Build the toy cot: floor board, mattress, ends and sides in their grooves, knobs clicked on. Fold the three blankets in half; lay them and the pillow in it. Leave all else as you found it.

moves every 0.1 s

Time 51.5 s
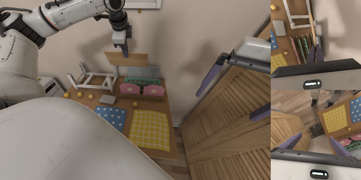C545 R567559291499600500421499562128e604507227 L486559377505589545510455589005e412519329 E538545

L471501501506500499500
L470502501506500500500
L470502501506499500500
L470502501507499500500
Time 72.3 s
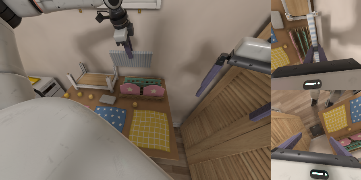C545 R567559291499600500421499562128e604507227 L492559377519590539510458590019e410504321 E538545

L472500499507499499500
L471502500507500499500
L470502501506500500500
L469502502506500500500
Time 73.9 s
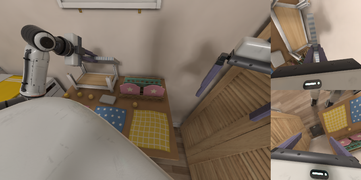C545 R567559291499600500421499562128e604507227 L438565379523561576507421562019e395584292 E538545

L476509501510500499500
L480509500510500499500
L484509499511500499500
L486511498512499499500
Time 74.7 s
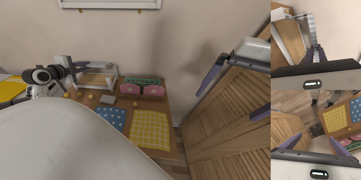C545 R567559291499600500421500562128e604507227 L425575378525531592504405532019e412605262 E538545

L499510499509500499500
L499508499506500499500
L499506499504500499500
hold
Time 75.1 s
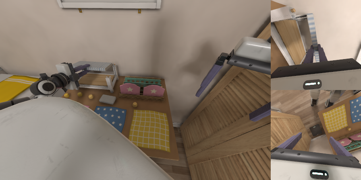C545 R567559291499600500421500562128e604507227 L424578378525521594502402521019e419608254 E538545

hold
hold
L501502500
L501504501
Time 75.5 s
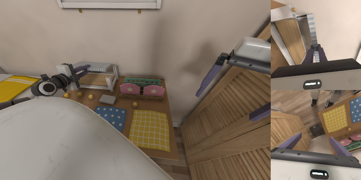C545 R567559291499600500421499562128e604507227 L424579378525521594502402521019e419608254 E538545

L500507501500499500500
L500510501
L500513500
L500515500
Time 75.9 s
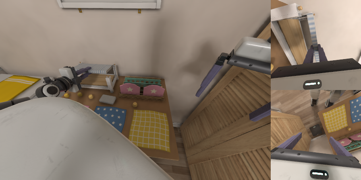C545 R567559291499600500421499562128e604507227 L424584378525521595502402521019e421609252 E538545

L500516500
L500516500
L500516500
L500516500
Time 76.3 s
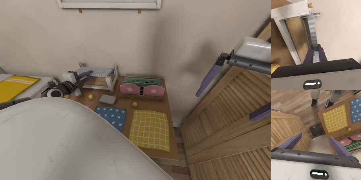C545 R567559291499600500421499562128e604507227 L424591378525521595502402521019e423609249 E538545

L500516500
L500516500e507501495
L500515500501500500500e508501495
L500514500502500500500e506501493
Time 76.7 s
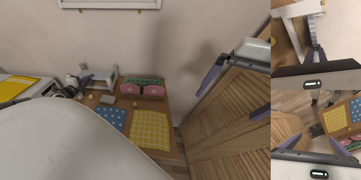C545 R567559291499600500421499562128e604507227 L424598378524520595502402520019e426609246 E538545

L500513500502500499500e504500494
L500511500502500499500e504500495
L500508500502500500500
L500505500
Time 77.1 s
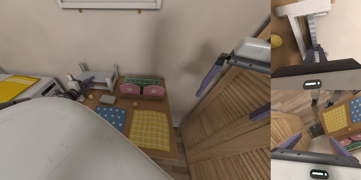C545 R567559291499600500421499562128e604507227 L424602378524516596502401516019e428609244 E538545

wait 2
L500502500
hold
L500502500499500499510
L500502500499500499506
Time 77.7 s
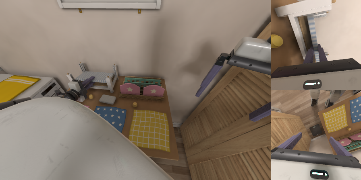C545 R567559291499600500421499562128e604507227 L424602378524516596502401516019e428609243 E538545

hold
hold
hold
hold
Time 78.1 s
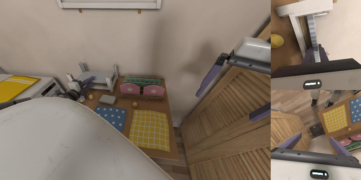C545 R567559291499600500421499562128e604507227 L424603378525516596502401516025e428609243 E538545

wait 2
L500500499
L499500497
L499500495
L498500494
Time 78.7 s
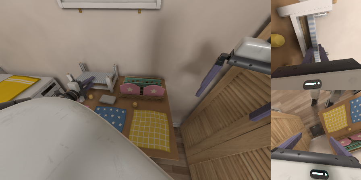C545 R567559291499600500421499562128e604507227 L424603377525517595502401517025e428609242 E538545

L497500492
L497500491
L498500490
L498500490
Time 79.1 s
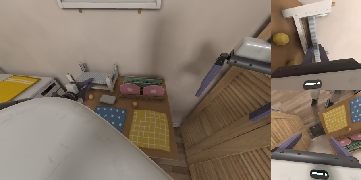C545 R567559291499600500421499562128e604507227 L423603373525517596502401517025e428608239 E538545

L497500490
L497500491
L498500492
L499500493e495495491
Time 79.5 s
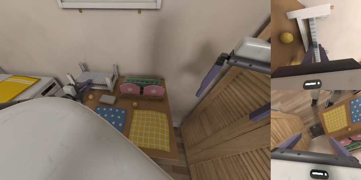C545 R567559291499600500421499562128e604507227 L422603369525517595502401517025e428606235 E538545

L499500495e491493491
L499500497e491494494
L499500498e495497497
hold
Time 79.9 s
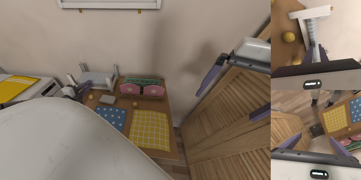C545 R567559291499600500421499562128e604507227 L422603367525517595502401517025e425604232 E538545

hold
hold
L499495499499500500500
L498488498497500500500
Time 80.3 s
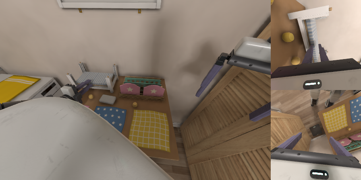C545 R567559291499600500421499562128e604507227 L421601367525518595501402518025e424604232 E538545

L496480497495501501500
L497473498493501501500
L498466499488501501500e467492520
L499463500484500502500e456488533
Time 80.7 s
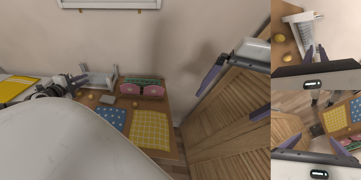C545 R567559291499600500421499562128e604507227 L420588366526532591504405532025e414601236 E538545

L500465502485499502500e453483540
L500470503487499501500e457479540
L500478504490500501500e468480533
L501486503493501501500
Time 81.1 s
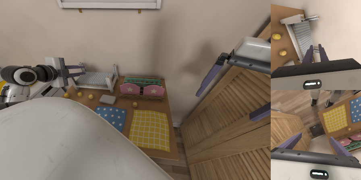C545 R567559291499600500421499562128e604507227 L420577367524547585505412548025e395593253 E538545

L501494502
L500498501
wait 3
L501500500500500499500
L504500500499500498500
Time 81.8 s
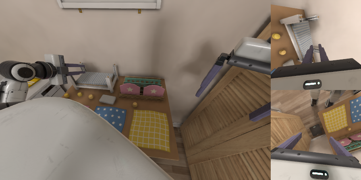C545 R567559291499600500421499562128e604507227 L420575368524550583505414550025e393591256 E538545

L508501501499501497500
L513501501498501496500e503505508
L517500501498502494500e505506512
L522499502497503492500e505506514
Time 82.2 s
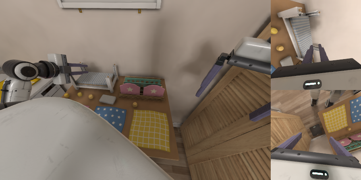C545 R567559291499600500421500562128e604507227 L426575368529550582501415552025e394592259 E538545

L526499502496503491500e505505517
L529499501495503491500e506505519
L533497500494504490500e506505521
L536496498493505489500e507504524
